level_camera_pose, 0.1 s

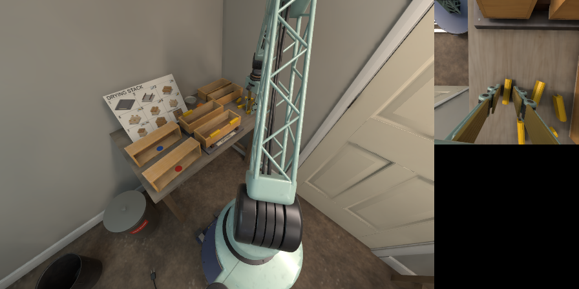R 251 662 911, 0 100 0, -60 0 80, 36. Base. Camera 690, 0 76 65, 100 0 0
R563665478500600500440500580036 B500500500

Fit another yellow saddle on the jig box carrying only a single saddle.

R563665478500600500440500580037
